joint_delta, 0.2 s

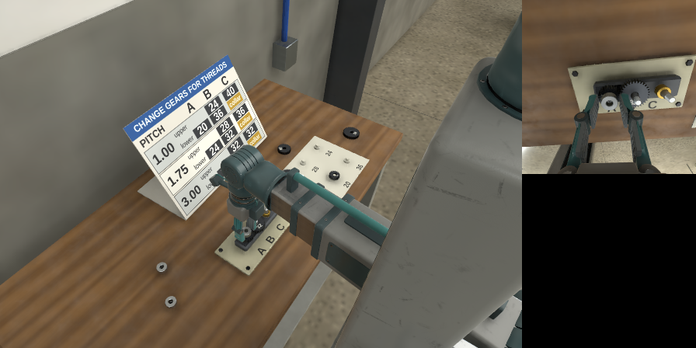R joints -82 88 37 38 0 -88 -5, 124 530 67, 0 0 -100, 100 -6 0, 33. Torso joints 680. Camera -281 200 833, 56 39 -73, 58 -82 1

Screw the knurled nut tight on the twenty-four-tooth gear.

R499500499499498503091500
